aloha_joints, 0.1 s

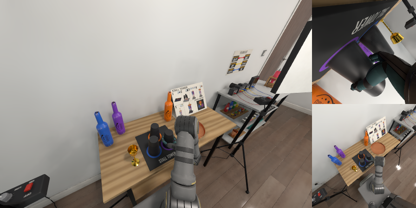R joints 36 48 -22 128 -69 -101 -78, 414 -193 76, 96 -29 -3, 29 96 0, 63, tips 12 0 104, 17 77 105, 3 76 105. Torso joints 455. Base. Camera 17 117 706, 73 -39 -56, -47 -88 0
[0.624, 0.833, -0.380, 2.237, -1.208, -1.771, -1.359, 0.79, 0.012, 0.000, 0.104, 0.017, 0.077, 0.105, 0.003, 0.076, 0.105, 0.455, 0.000, 0.000, 0.000]

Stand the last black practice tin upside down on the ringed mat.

[0.623, 0.833, -0.379, 2.237, -1.207, -1.769, -1.358, 0.84, 0.012, -0.002, 0.104, 0.017, 0.080, 0.105, 0.003, 0.078, 0.105, 0.455, 0.000, 0.000, 0.000]
